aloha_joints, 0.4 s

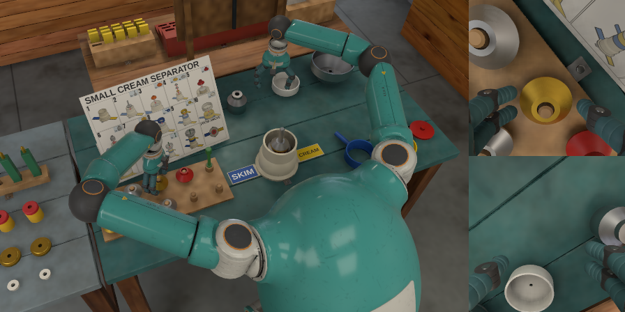R joints 116 61 -80 74 100 -92 -13, 610 -235 124, 0 0 -100, 63 77 -1, 80, tips 0 -49 145, 12 48 146, -12 48 147. L joints 116 76 -98 106 -81 71 1, 502 256 25, -1 0 -100, 64 -77 0, 62, tips 0 40 146, 12 -39 147, -12 -39 147. Torso joints 394. Base. Camera -264 448 1174, 51 -31 -80, -50 -87 2
[2.025, 1.331, -1.714, 1.846, -1.410, 1.240, 0.025, 0.49, 0.000, 0.040, 0.146, 0.012, -0.039, 0.147, -0.012, -0.039, 0.147, 2.024, 1.072, -1.402, 1.291, 1.754, -1.597, -0.219, 0.63, 0.000, -0.049, 0.145, 0.012, 0.048, 0.146, -0.012, 0.048, 0.147, 0.394, 0.000, 0.000, 0.000]

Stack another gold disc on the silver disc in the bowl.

[2.014, 1.327, -1.716, 1.845, -1.420, 1.227, 0.029, 0.47, 0.000, 0.037, 0.146, 0.012, -0.037, 0.147, -0.012, -0.035, 0.147, 2.024, 1.072, -1.402, 1.291, 1.754, -1.597, -0.219, 0.64, 0.000, -0.049, 0.145, 0.012, 0.048, 0.146, -0.012, 0.048, 0.147, 0.394, 0.000, 0.000, 0.000]
